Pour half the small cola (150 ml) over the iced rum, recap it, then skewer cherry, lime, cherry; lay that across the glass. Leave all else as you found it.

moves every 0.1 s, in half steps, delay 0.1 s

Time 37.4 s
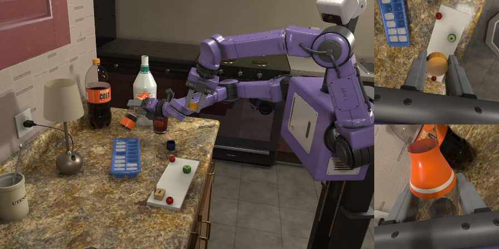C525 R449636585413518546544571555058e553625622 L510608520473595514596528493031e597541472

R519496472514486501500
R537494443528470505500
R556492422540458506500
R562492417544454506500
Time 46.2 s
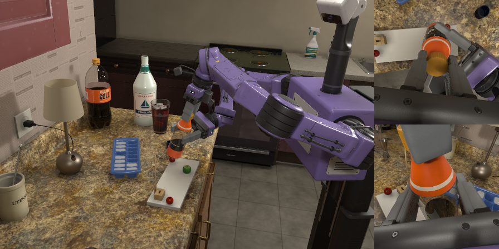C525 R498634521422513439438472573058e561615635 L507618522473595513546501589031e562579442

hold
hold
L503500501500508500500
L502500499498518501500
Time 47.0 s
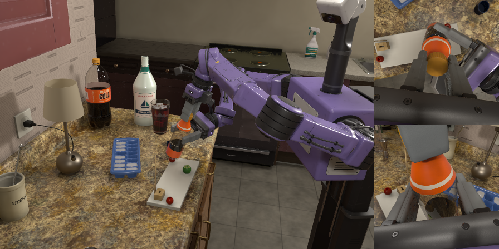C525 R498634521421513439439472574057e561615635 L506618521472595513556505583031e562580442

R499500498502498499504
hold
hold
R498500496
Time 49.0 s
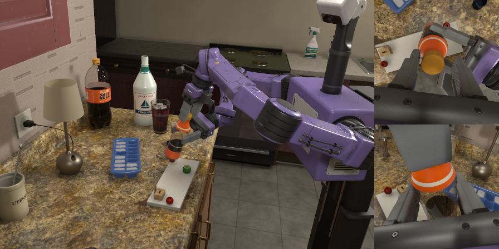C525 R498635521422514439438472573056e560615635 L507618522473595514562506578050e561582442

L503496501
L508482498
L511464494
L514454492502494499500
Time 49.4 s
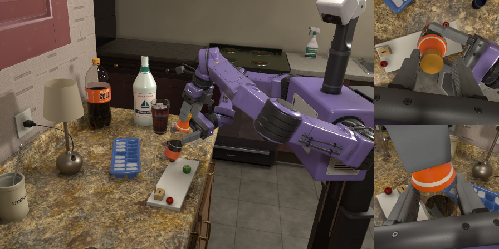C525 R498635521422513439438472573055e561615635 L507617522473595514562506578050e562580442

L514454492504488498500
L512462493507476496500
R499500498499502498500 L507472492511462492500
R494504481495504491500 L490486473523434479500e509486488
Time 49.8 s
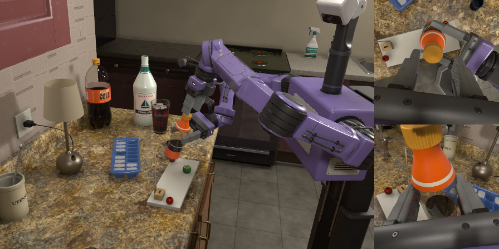C525 R498635521422513439438472573055e561615635 L509611521473595514558505581050e563577441

R487508459490506481500 L472500449533408464500e509496479
R482510442486508474500 L460512431540388453500e508506468
R478514435486510469500 L455516422544382447476e510510463
R481514435485510467500 L457516425545382444500
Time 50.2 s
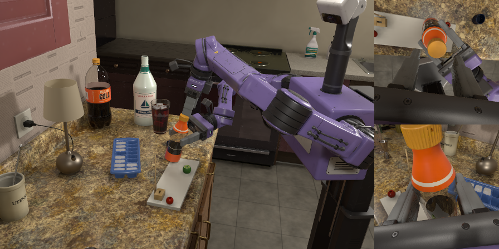C525 R497636516422517440438480576055e556615630 L506610515481596518516485597050e565575439

R486518444484510470500 L462516430545382444500
R491526457488506477500 L464516433544384442500
R494538472492504486500 L466516432545384439500e514522451
R496542484 L466518434544386438500e513528452
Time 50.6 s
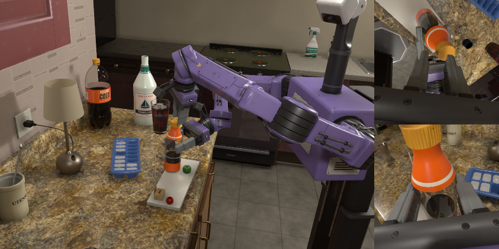C525 R493640506422526443440499580055e549616619 L499613502495593538439467572026e568578430

R499540494 L466520437543388433500
R499532498 L467522438542392431500
R501522502 L469522444542398430500
L478516460530428450500
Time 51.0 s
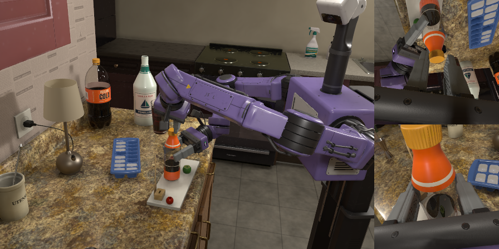C525 R493645504422527443441500581055e549619618 L494616492498583555403484520026e570581424

L489508476516460471500
L496502493
hold
hold
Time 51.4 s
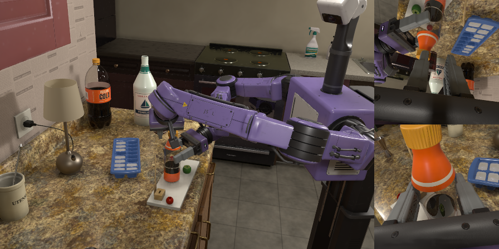C525 R493647504422527443441500580055e549620618 L491618487496576565401506488026e571583421

hold
hold
hold
hold
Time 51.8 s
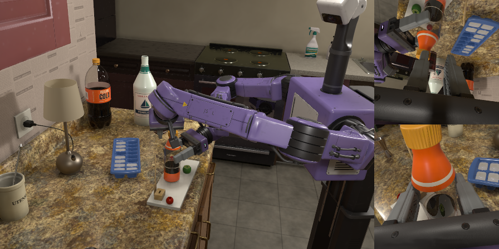C525 R493646505422527443441500580055e549620618 L491618487496576565401506488026e571583421

hold
L498500501
hold
hold
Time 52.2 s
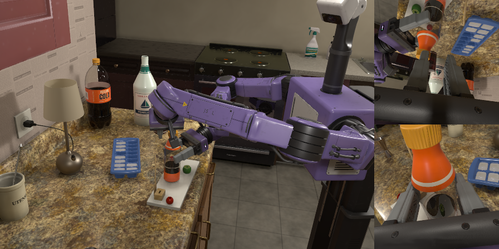C525 R493646505422526443441500580055e549620618 L491618487496576565401505488026e571583421

hold
hold
hold
hold
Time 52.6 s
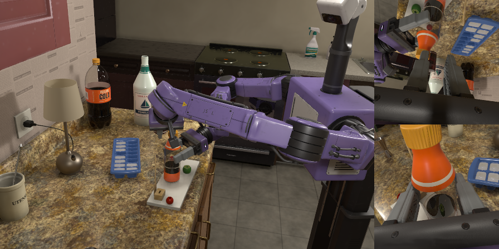C525 R493646505422526443441500580055e549620618 L491618487496576565401505488026e571583421

hold
hold
hold
hold
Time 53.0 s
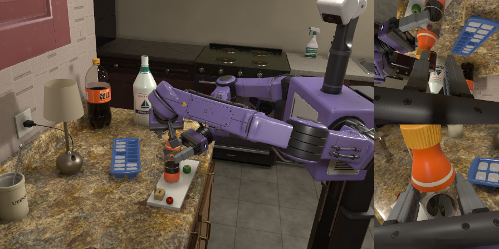C525 R493646505422527443441500580055e549620618 L491618487496576565401505488026e571583421

hold
hold
hold
hold
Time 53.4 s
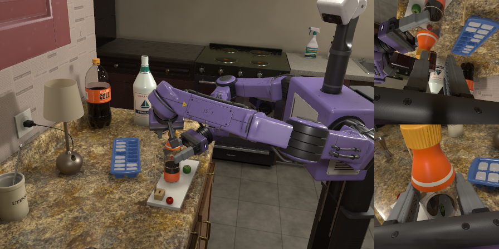C525 R493646505422527443441500580055e549620618 L491618487496576565401505488026e571583421

hold
hold
hold
hold
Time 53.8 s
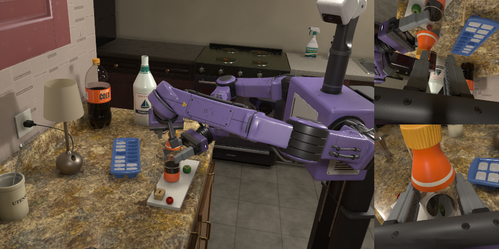C525 R493646505422527443441500580055e549620618 L491618487496576565401505488026e571583421

hold
hold
hold
hold
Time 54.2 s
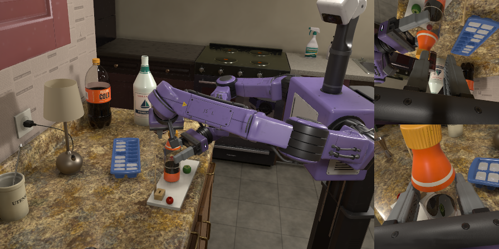C525 R493646505422527443441500580055e549620618 L491618487496576565401505488026e571583421

hold
hold
hold
hold
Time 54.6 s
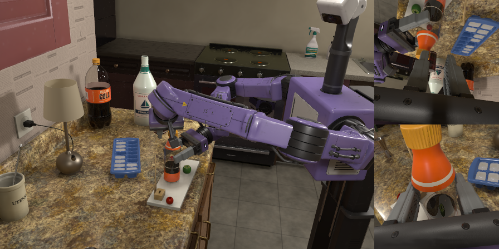C525 R493646505422527443441500580055e549620618 L491618487496576565401505488026e571583421

hold
hold
hold
hold
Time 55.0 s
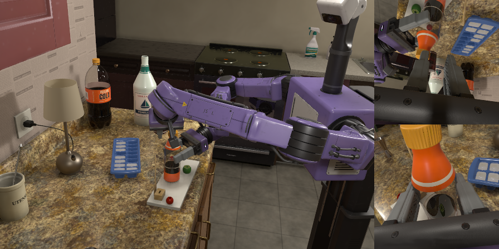C525 R493646505422527443441500580055e549620618 L491618487496576565401505488026e571583421

hold
hold
hold
hold
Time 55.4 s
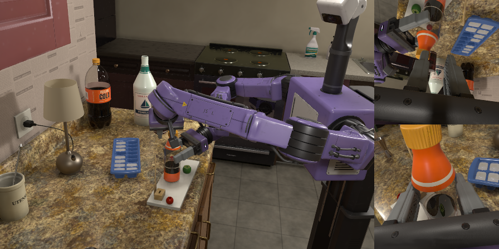C525 R493646505422527443441500580055e549620618 L491618487496576565401505488026e571583421

hold
hold
hold
hold
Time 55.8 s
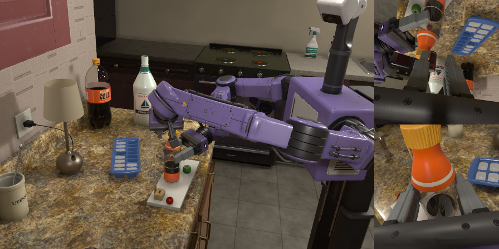C525 R493646505422527443441500580055e549620618 L491618487496576565401505488026e571583421

hold
hold
hold
R500504500500500500523 L491510484515468474500
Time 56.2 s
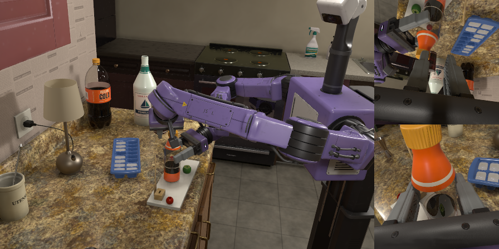C525 R493646505422527443441500580055e549620618 L491618487496576565401505488026e571583421

R505504504 L480520468528438446500
R534498525 L472532452538414420500
R567492543500502500500 L470536448543408411500
R593490550501506497500 L472540452543412404500e500542479
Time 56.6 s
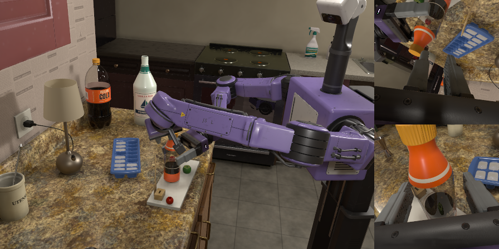C525 R494647506422527443441500580078e549620619 L489620483495569572411530465026e572585419

R602494538502510495500 L474542460543416399500
R592506498504520491500 L473548462543420395500
R575522455504530486460 L472554465543426390500
R552534415507536483500 L474560469543432386500
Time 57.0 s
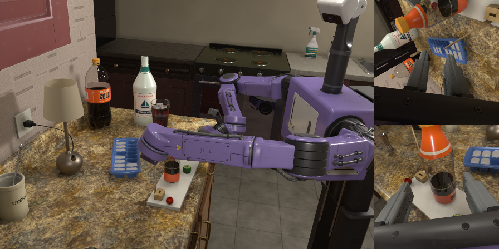C525 R509646512420529447445501583078e552619624 L484627476491554584465577447026e572592416

R530540395506540481500 L478564471541436382500
R501538393507540480500e454508311 L480566479539442379500
R476534397506540481500e477510324 L483568486540448376500
R452530403506540481500e496514338 L487572493539452374500
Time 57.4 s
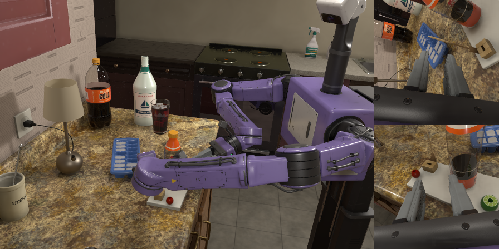C525 R515652497414538465463502593038e542621597 L480637471488539591539586468026e569599418

R437528405506540481500 L492576498537456371500
R426528406506540481500 L494580501536460369500
R428524409507538483500 L498578501534466374500
R448516437505526488500 L499558503526478409500
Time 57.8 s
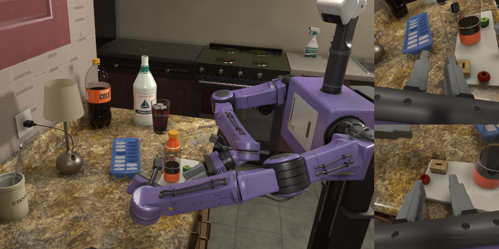C525 R506657481413548487486501599038e542623571 L478649470488527595592540501026e565608422

R473508467 L502530504515488448500
R491502491499504498500
L502500504
hold
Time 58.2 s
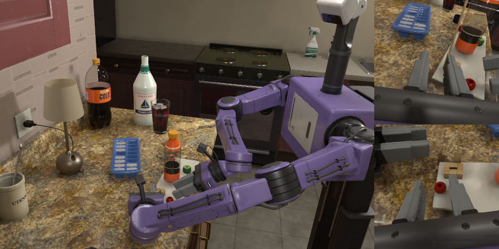C525 R500659473415553499498499600038e547623558 L478656470488520597599500513026e563615426

hold
hold
hold
R483522502
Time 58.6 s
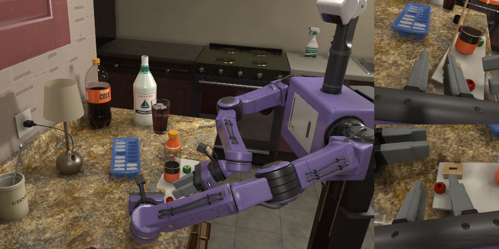C525 R500659473415553498498500600038e547623558 L478656470488520597599499513026e563615426

R467542502
R462552500
R470546500
R484530500
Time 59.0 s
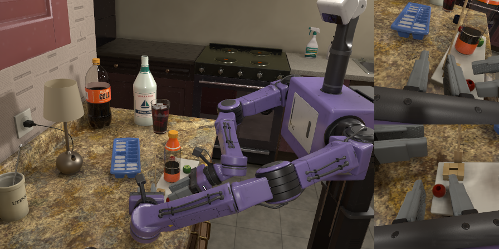C525 R496664473415553498498500600038e548626557 L479656471488521597599500513026e563615426

hold
hold
hold
R500500500500500500483
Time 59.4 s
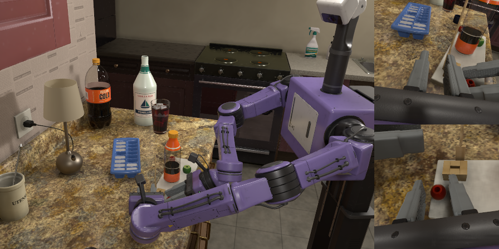C525 R494668473415553498498500600038e548629557 L479656470488521597599500513026e563615426

hold
hold
hold
hold
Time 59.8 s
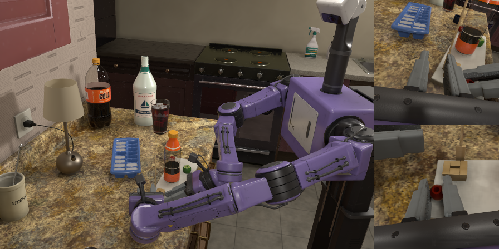C525 R494668473415553498498500600022e548629557 L478656470488521597599500513026e563615426

hold
R505474504500498500500
R512444509500496500500 L502502504500502500500
R525416521500490500500 L513508520500508500500
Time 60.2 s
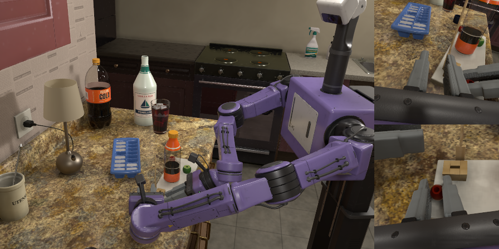C525 R494667473415553498498500600022e548628557 L478656470488521597599500513026e563615426

R540406531500486500500 L525518539500514500500
R549402540500482500500 L529522550500516500500
R553400544500480500500e473452576 L527524554498516501500
R556398545500480500500e478452573 L516520550
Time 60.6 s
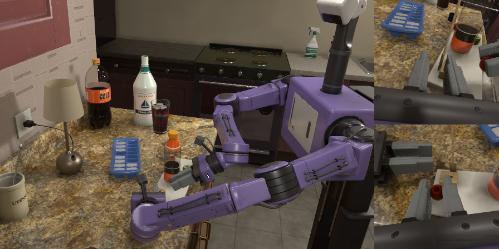C525 R499653477415553492491500600022e543621565 L481659475493520598600500507026e563616427

R556398545502478499500 L509516545
R558398544502480499500 L503512539500502500500
R558398544502480499500 L502508533
R558398544500480500500 L500506521
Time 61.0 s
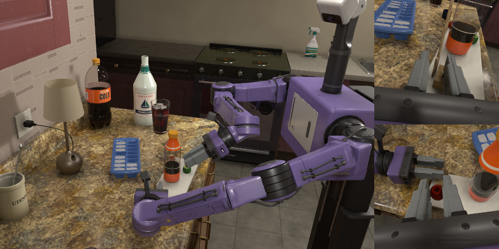C525 R508637484417553482479500598022e540613577 L483662483498521598600500502026e562617430

R554402541500480500500 L499504512500500500474
R540430531500486500500
hold
hold
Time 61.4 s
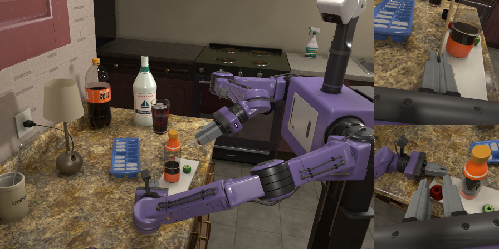C525 R517621491419553473468500595022e540605586 L483662486498521598600500502002e561617431

hold
hold
hold
hold
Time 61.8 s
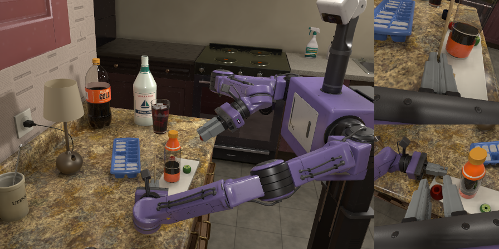C525 R518620492420553472467500595022e540604587 L483662486498521598600500502002e561617431

L500480500
L500464500
L500450500
L504452500500498500500
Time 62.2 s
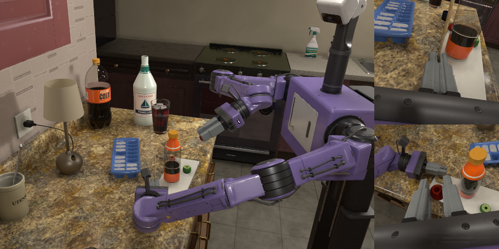C525 R518620492420553472467500595022e540604587 L483660486498521598600500502002e561615430

L522466504500492500500e528458446
L545484507500484500500e549454419
L577498515500474500500
R502498499 L599502519500466500500
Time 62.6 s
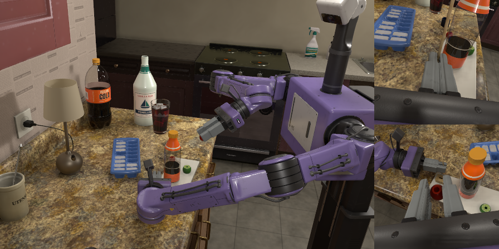C525 R517620492420553472467500595022e540604587 L486654486494521598600500506002e565609423

L614504522500462500500
L614504522500462500500
L590504519500472500500
hold
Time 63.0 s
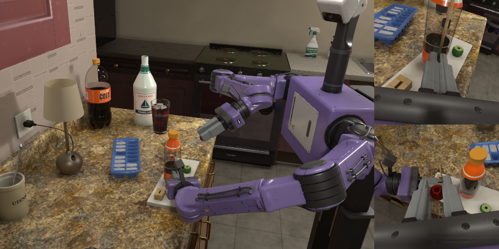C525 R518620492420553472467500594022e540604587 L502655489474521594596500526002e581602405

L522502506
hold
hold
hold
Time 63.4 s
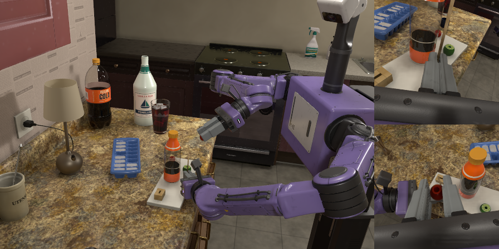C525 R518620492420553472467500595022e540604587 L508655491468521592594500533002e588602401

R476500493e499520498
R449502486e498528492
R433508482e499530494
R440512485e500524496
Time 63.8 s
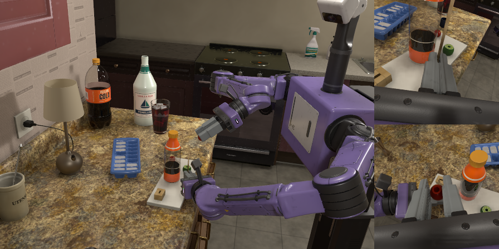C525 R515620491420553472467500594022e540606586 L509655491468521592595500533002e588603401

R460514490
R481516494
R494522497
R499530498
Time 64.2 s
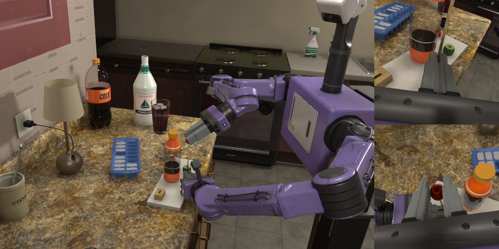C525 R507622488420553472467500595022e540610585 L509655491468521592595500533002e588602401

R500546500
R500560500
R500570500
R500572500
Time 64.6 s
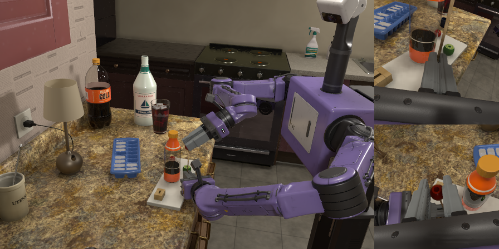C525 R506628488420553472467500595022e540612586 L508655491468521592594500533002e588602401

R502568499
R502562499
R502558499
R500552500
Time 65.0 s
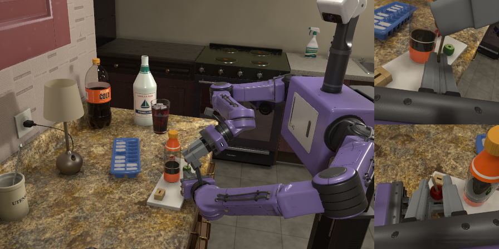C525 R506639488420553472467500595022e540618586 L509655491468521592595500533002e588602401

R500536500
hold
hold
hold
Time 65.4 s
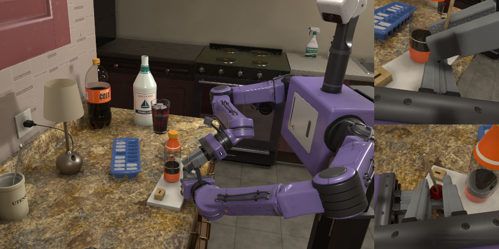C525 R506646488420553472467500595022e541622587 L508655491468521592595500533002e588602401

hold
R500500500500498500516
hold
hold
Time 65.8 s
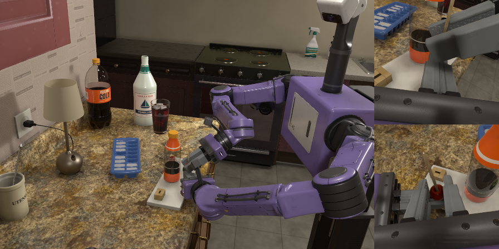C525 R506646488420553472467500594038e541622587 L509655491468521592595500533002e588602401

R500500500500500500500
R520494512
R557482530501500497500e498486517
R575484559502500495500
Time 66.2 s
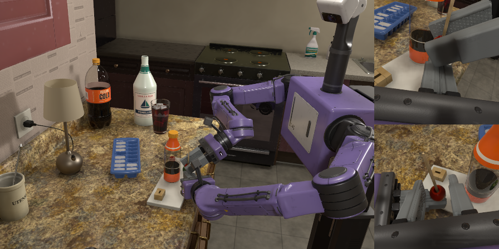C525 R507646488420553472467500594038e541622587 L509655491468521592595500533002e588602401

R566498585504498491500
R533526603505498488506
R498552613506496485500
R473570615506496485500
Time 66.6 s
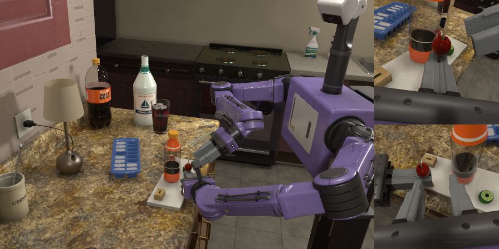C525 R517645499422556472466500594044e542620597 L509655491468521592595500533002e588603400

R461576617506496485500
R468566597505498488500
R480540563
R492518527
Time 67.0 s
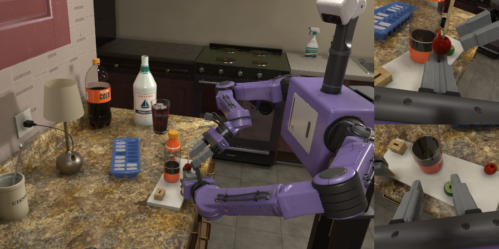C525 R512658519428564472464500593044e551626620 L508655491468521592595500533002e588603400

hold
hold
hold
hold
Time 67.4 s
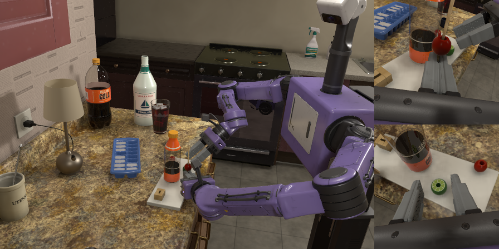C525 R511659521429564472464500593044e552626621 L509655491468521592595500533002e588603400

hold
R486522496
R474544489e503528489
R471554488
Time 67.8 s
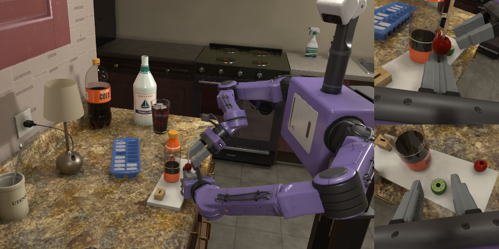C525 R511660521429564472464500593044e552626620 L509655491468521592595500533002e588603400

R477546492
R489530497
hold
hold
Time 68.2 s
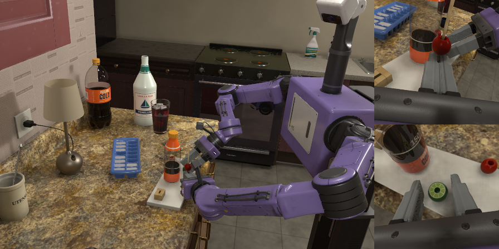C525 R506667520429564472464500593044e552631619 L508655491468521592595500533002e588603400

hold
R500500500500500500483
hold
hold
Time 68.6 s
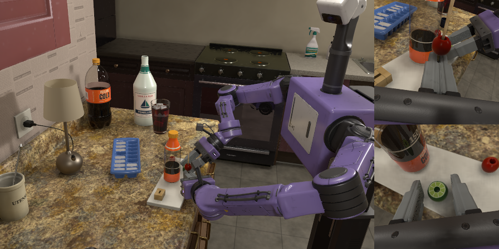C525 R507668520429564472464500593044e552631618 L509655491468521592595500533002e588603400

hold
hold
hold
R502472495500500500492
